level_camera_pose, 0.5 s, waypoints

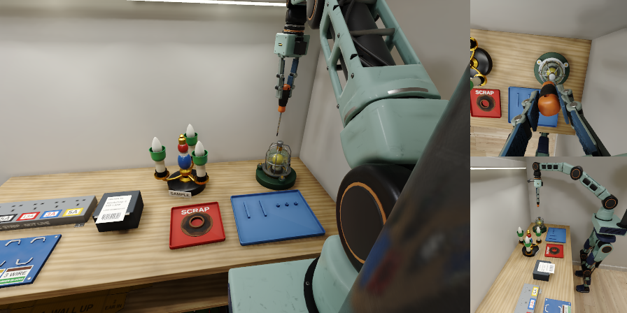R 181 200 801, -2 100 2, 87 1 50, 31. Base. Camera 580, 1 51 86, 100 -2 0
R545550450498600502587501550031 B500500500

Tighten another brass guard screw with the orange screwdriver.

R535550449498600501520500598000
